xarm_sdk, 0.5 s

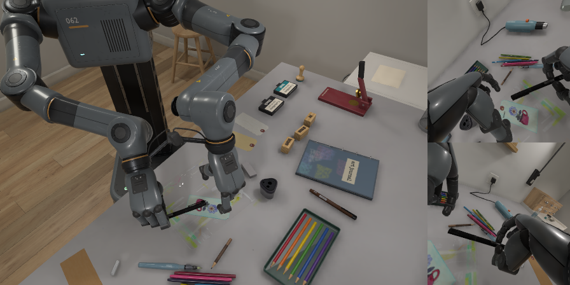R 692 178 82, 14 17 -98, 99 5 16, 0, tips 18 34 108, 25 54 109, 6 45 63, -14 43 57. L 645 305 106, -26 -23 -94, -84 -43 33, 44, tips 18 -4 114, 27 -85 117, 6 -44 75, -13 -41 66. Camera 1053 288 696, -70 4 -72, 10 99 -5
right.set_servo_cartesian([692.4, 178.1, 81.6, 171.0, -9.1, 94.4])
right.set_gripper_position(0)
right.move_thumb(18.3, 34.5, 107.8)
right.move_index(24.6, 54.1, 108.7)
right.move_middle(5.6, 44.9, 62.9)
right.move_ring(-13.6, 43.1, 56.5)
left.set_servo_cartesian([645.0, 304.5, 106.5, 160.4, -4.5, -61.2])
left.set_gripper_position(386)
left.move_thumb(18.1, -4.2, 114.2)
left.move_index(27.2, -84.6, 116.9)
left.move_middle(5.6, -43.9, 74.7)
left.move_ring(-13.2, -40.7, 66.1)

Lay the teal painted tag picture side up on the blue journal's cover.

right.set_servo_cartesian([717.2, 133.6, 64.8, 181.6, -9.7, 108.7])
right.move_thumb(19.8, 42.0, 104.6)
right.move_index(24.6, 46.2, 103.5)
right.move_middle(5.6, 44.4, 63.3)
right.move_ring(-13.6, 43.1, 56.6)
left.set_servo_cartesian([623.7, 306.4, 94.8, 167.9, -14.4, -80.4])
left.set_gripper_position(345)
left.move_thumb(17.0, -8.7, 115.5)
left.move_index(27.2, -83.6, 116.9)
left.move_middle(5.6, -43.9, 75.0)
left.move_ring(-13.2, -40.7, 66.2)
